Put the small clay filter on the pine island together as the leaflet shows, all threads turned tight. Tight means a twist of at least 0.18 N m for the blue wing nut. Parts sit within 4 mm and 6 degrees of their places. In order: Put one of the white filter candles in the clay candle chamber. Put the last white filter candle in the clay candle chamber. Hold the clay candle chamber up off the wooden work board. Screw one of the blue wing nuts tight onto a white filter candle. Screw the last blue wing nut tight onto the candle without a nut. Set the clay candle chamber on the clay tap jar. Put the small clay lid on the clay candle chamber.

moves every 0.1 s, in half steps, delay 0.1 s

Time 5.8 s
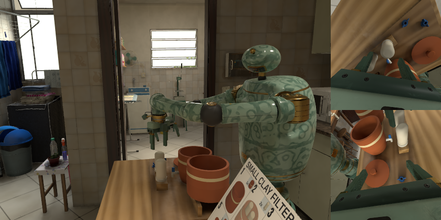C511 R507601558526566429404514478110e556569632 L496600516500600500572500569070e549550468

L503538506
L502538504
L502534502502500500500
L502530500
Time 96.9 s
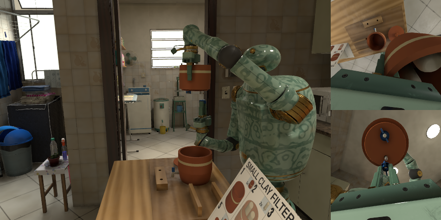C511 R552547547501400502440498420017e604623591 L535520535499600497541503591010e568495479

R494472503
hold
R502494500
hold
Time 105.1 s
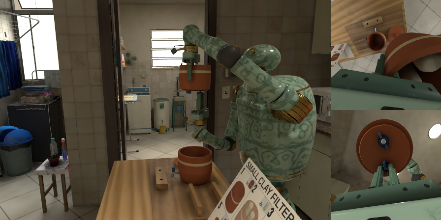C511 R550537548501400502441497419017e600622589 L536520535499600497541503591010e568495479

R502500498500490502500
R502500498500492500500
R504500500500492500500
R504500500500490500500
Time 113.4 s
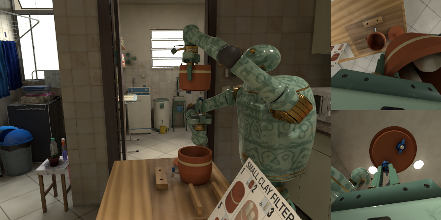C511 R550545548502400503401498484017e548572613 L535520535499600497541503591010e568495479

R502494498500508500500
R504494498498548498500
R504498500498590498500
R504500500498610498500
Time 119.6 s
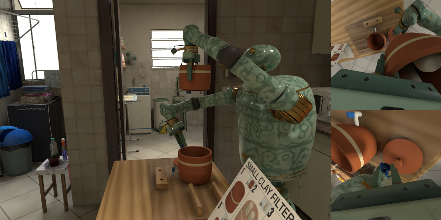C511 R525613551534588467456545577024e551563626 L535520535499600497541503591010e568495479

R395522542545524537500
R419512530533520531500
R446510521522514524500
R475528510511506513500
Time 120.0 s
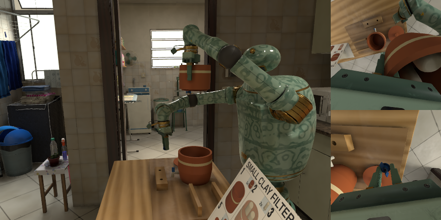C511 R502618560505600495465506594024e545556618 L535520535499600497541503591010e568495479

R496548500
R504552496
R504546498
R502534500
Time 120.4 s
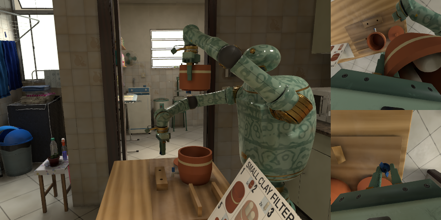C511 R498627562500600500468500595024e545560616 L535520535499600497541503591010e568495479

R504524498
R504512498
hold
hold
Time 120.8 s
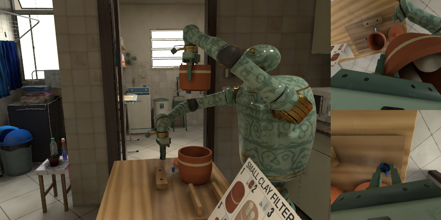C511 R498633562500600500468500595024e546564615 L535520535499600497541503591010e568495479

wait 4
R500496498
hold
R502498500
hold
R502500500
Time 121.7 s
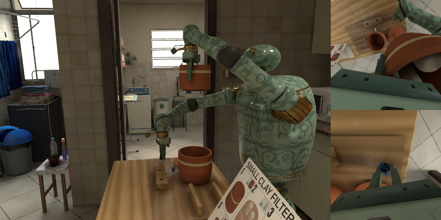C511 R498633562500600500468500595024e545563615 L535520535499600497541503591010e568495479

R502502498
R502504498
R502504500
R502504500
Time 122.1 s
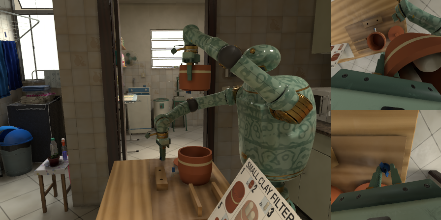C511 R498634562500600500468500595024e546564615 L535520535499600497541503591010e568495479

R502504500
R502504500
R504506500
R504506500
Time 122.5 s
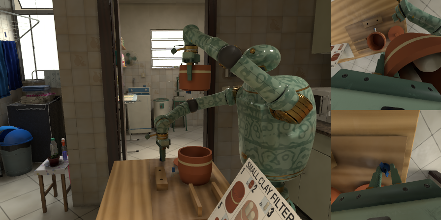C511 R498636562499600500467500595024e546565614 L535520535499600497541503591010e568495479

R502504500
R502504498
R502504498
R502498500 L504490500
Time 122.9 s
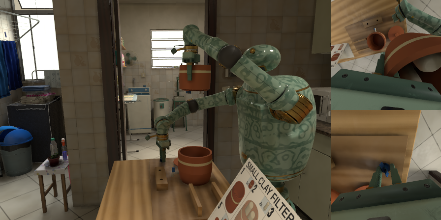C511 R498637562499600500468500595024e546565614 L536520535499600497541503591010e568495479

hold
hold
L504488500
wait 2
R502498498500500500518
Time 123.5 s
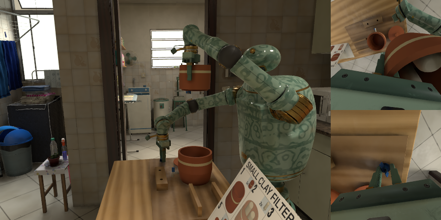C511 R498637562500600500468500595024e546565614 L535520534499600497541503591010e568495479

hold
hold
hold
hold
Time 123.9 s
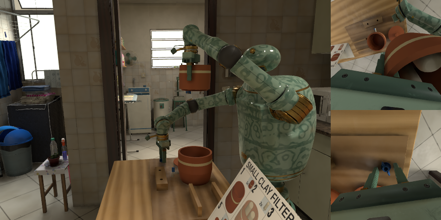C511 R498637562500600500467500595042e546565614 L535520534499600497541503591010e568495479

R502486500
R502470500
R502470500
hold
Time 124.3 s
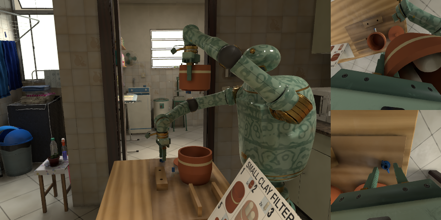C511 R498633562500600500468500595042e546564615 L535520534499600497541503591010e568495479

hold
R502498498
hold
R502498500
R500506500
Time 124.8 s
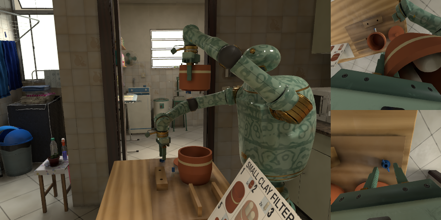C511 R498632562500600500467500595042e545563615 L535520534499600497541503591010e568495479

R500512500
R500514498
R500512498502500500500
R502506500
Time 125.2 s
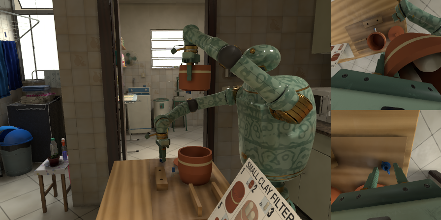C511 R497635561500600500467500595042e545564614 L535520535499600497541503591010e568495479

hold
hold
R502498500500500500460
R502498500500500500460
R502498498500500500463
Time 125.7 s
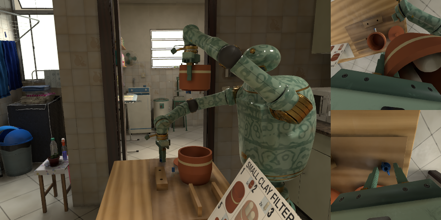C511 R497636562500600501468499595037e545565614 L535520535499600497541503591010e568495479

hold
hold
hold
R502478498
R508458497498498500500
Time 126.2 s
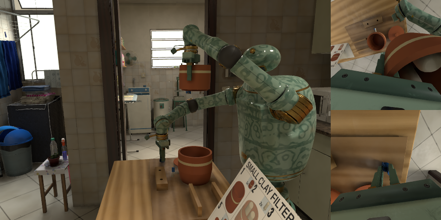C511 R497636561500600501468499595017e545565613 L535520534499600497541503591010e568495479

R529450489489490493500
R554452481478478482500
R577452471466466475500
R594452465457458472500
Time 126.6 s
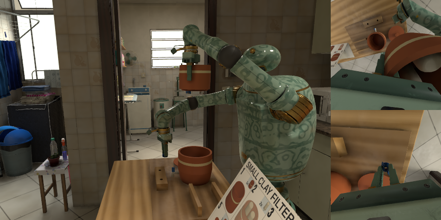C511 R503626559506600492460509591017e546561618 L535520534499600497541503591010e568495479

R600450464449456471500
R600448464444456472500
R596444459440460476500
R595440455436464478500
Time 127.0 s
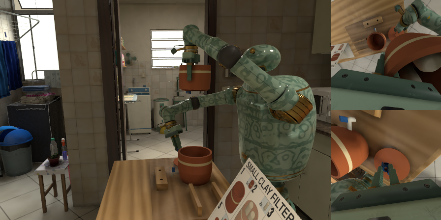C511 R524616552532588464440548564017e552563628 L535520534499600497541503591010e568495479

R591438453434468479500
R585434454434474481500
R579430458432478481500
R572428461429482483500
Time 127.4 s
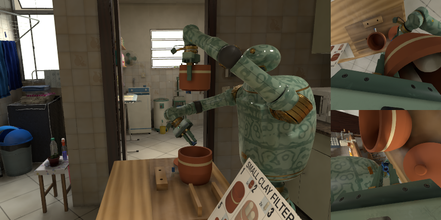C511 R543602542555557439439577518017e558571632 L535520534499600497541503591010e568495479

R564424466427486483500
R555422473427490485500
R546422480425496485500
R538422486425500483500
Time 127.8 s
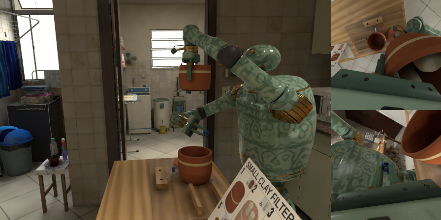C511 R557586535567514427449580468017e564583632 L535520534499600497541503591010e568495479

R527420495428506481500
R520422500428510481500
R513426507428514479500
R507430513430516475500
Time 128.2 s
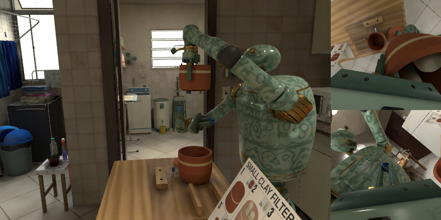C511 R563569533564466431456558431017e573597628 L535520535499600497541503591010e568495479

R496436518432518473500
R490442521434522471500
R486452525437524468500
R481464526437526464500
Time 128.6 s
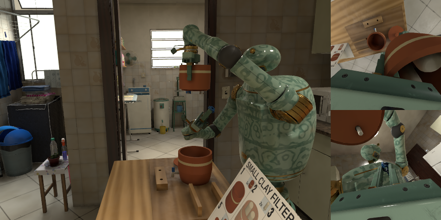C511 R562555537545424452453526415017e585611617 L535520534499600497541503591010e568495479

R477478526441526462500
R477488526446524460500
R482498522455520465500
R486504515469516473500
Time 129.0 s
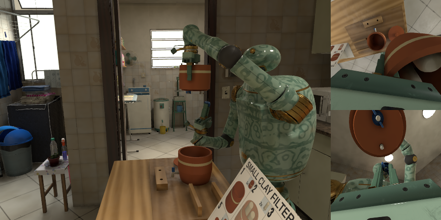C511 R557550544513402486441504419017e602621599 L535520534499600497541503591010e568495479

R493504507483508484500
hold
hold
hold
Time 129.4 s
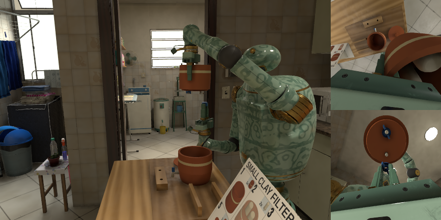C511 R555551546500400501436500423017e609623590 L535520534499600497541503591010e568495479

hold
R504500498
R504500498
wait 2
R494488501498500502500
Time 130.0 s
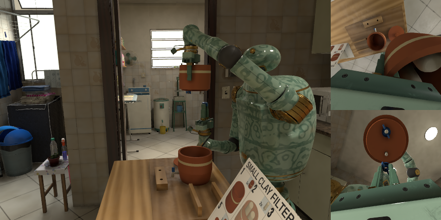C511 R555551546500400500436500423017e609623591 L535520534499600497541503591010e568495479

R485478505
R481470508498500502500
R481468508498500502500e470496499
R485468507498500502500
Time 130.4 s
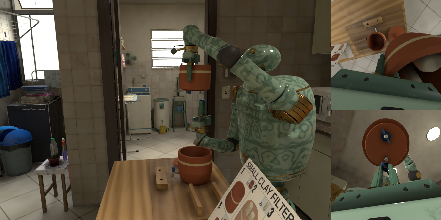C511 R551546547501400502436497423017e606623589 L535520534499600497541503591010e568495479

R491472505
R498482502
hold
hold
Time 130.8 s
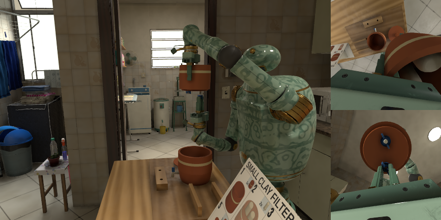C511 R549542548502400503436497423017e601622589 L535520534499600497541503591010e568495479

hold
R504498500
R504494500
R504492500
R504492498
R502492498
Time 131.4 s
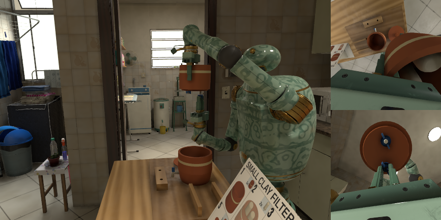C511 R549541548502400503436497423017e601622589 L535520534499600497541503591010e568495479

R502490500
hold
R504496500
hold
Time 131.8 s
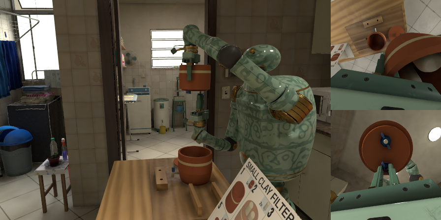C511 R549539548502400503436497423017e601622588 L535520534499600497541503591010e568495479

hold
R502492500
R502486500
R504484498
R504486498500494500500
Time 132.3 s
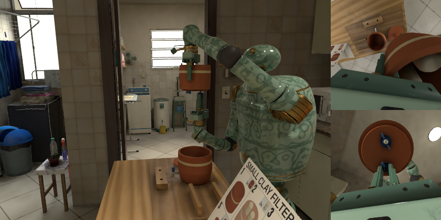C511 R549538548502400503436497423017e600622588 L535520534499600497541503591010e568495479

R504492500500454502500
R504498500502412502500
R502500500502396502500e450480561
R502500500502392504500
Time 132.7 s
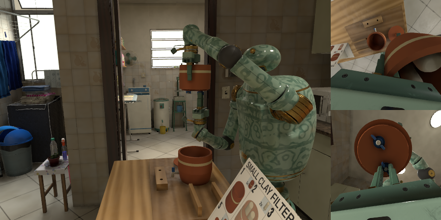C511 R550536548502400503466497406017e596621593 L535520534499600497541503591010e568495479

R502498500502392504500
R504498500504392502500
R504500500504392504500e447464547
R504500500502392504500
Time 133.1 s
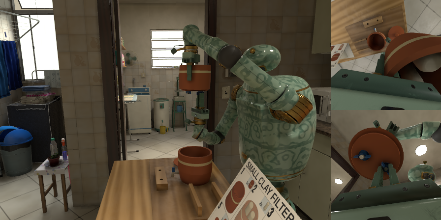C511 R549537548502400503547498412017e585615605 L535520534499600497541503591010e568495479

R502500498502394502500
R502500498502394502500e453456530
R504500500502392504500
R504500500504392504500
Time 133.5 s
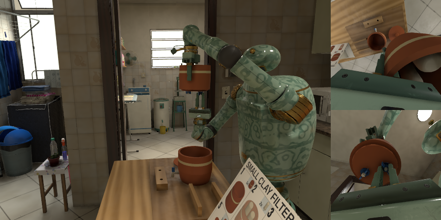C511 R549537548502400503597501475017e574606613 L535520534499600496541504591010e568495479

R502500498504392502500
R502500498502392502500
R504502498502392504500e461454510
R504502500502398504500
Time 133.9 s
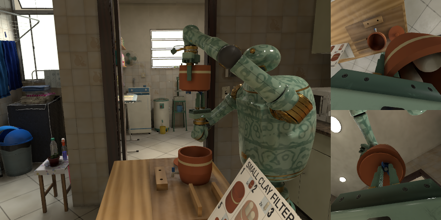C511 R549537548502400503584503555017e565597617 L535521534499600496541504591010e568495479

R502500500502438502500
R502500498502480500500
hold
hold
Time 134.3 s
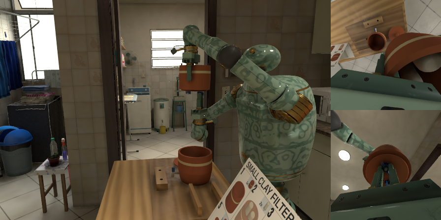C511 R549537548502400503548504588017e560590618 L535521534499600496541504591010e568495479

R504504500
R504506500500494500500
R504506498502458502500
R504504498502420502500
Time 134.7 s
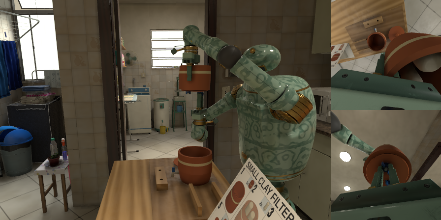C511 R549538548502400503542504591017e560590618 L535521535499600496541504591010e568496479

R504502498502404502500
R504502498502402504500e470458497
R504504500502400504500
R504502500504400504500
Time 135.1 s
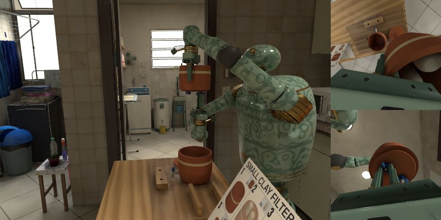C511 R549538548502400503471502596017e554582617 L535521534499600495541505591010e568496479

R506502499502400504500
R506502499502400502500
R504504498502400504500
R504502500502400504500e479460484
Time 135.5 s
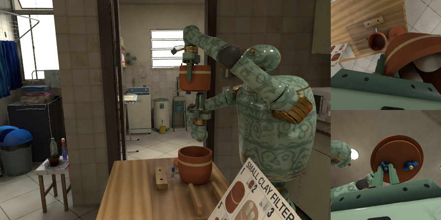C511 R549538548502400503413500548017e549573616 L535521534499600496541505591010e568496479

R506502499502398502500e483468486
R506502499502406502500e493486491
R506504499502442502500
hold
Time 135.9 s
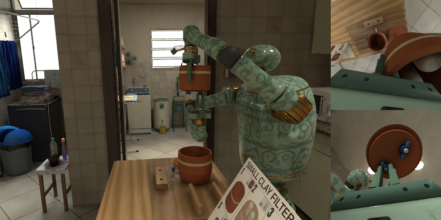C511 R549538548502400503402498480017e546566614 L535521534499600496541504591010e568496479

hold
hold
R506494501
R506484501498508500500
R506486499496550500500
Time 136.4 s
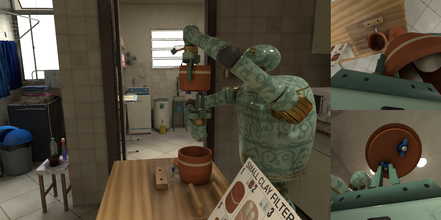C511 R549537548502400502403498476017e545565614 L535521534499600496541504591010e568496479

R504494498496594498500
R502498500498612496500
R504498500498614498500
R504498498498614498500
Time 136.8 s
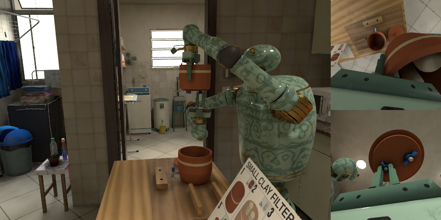C511 R549536548501400503406500535017e548571616 L535520534500600497541503591010e568495479

R502498498498616496500
R504498500498614496500
R504498500498614498500e528544505
R504498500498614498500
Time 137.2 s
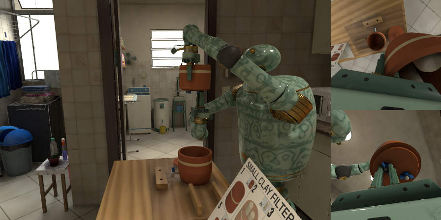C511 R549536548502400503467502594017e555583618 L535520534500600497541503591010e568495479

R502498498498614498500
R502498498498614496500e535544495
R504498500498616496500
R504498500498614498500
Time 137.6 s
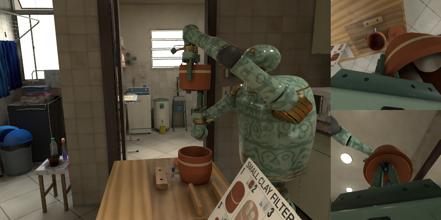C511 R549536548502400503552503585017e562593617 L535520534500600497541503591010e568495479

R502498498498614498500e538546484
R502498498498614496500
R504498500498614496500
R504498500498614498500e545542472
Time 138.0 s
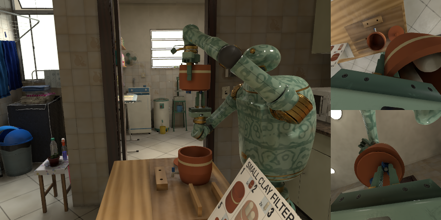C511 R549536548502400503599502514017e571603614 L535520534500600497541503591010e568495479

R504498498498616498500
R502500498496614498500
R502500498496614498500e550538457
R502498498498614496500
